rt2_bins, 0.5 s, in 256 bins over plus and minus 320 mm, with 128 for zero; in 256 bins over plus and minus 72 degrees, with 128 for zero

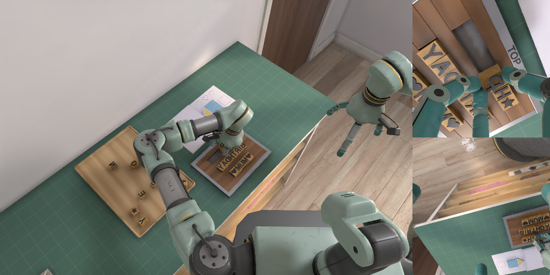R 423 -181 306, 0 0 -100, 0 100 0, 142, tips 0 -82 147, 71 41 147, -71 41 147. L 512 161 54, 8 9 -99, 66 74 12, 19, tips 0 35 147, 7 -5 147, -7 -5 147. Base. Camera -81 235 1046, 54 0 -84, 1 -100 1

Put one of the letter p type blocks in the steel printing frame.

0 128 128 128 128 128 128 0 128 128 128 128 128 128 128 128 128 128 128 123 130 128 127 248 128 128 128 128 128 128 128 128 128 128 128 128
